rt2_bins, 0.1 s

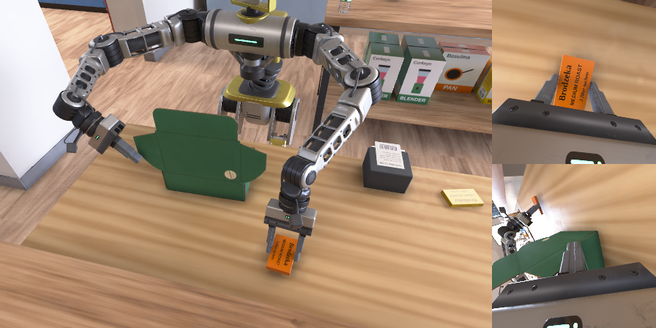R 556 -170 138, 0 76 -65, 0 -65 -76, 0. L 649 268 35, 41 -1 -91, -2 -100 0, 57. Base. Camera 1069 308 711, -69 -22 -68, -31 95 0

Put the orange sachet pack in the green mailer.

0 128 128 128 128 128 128 255 128 128 129 128 128 128 127 128 128 128
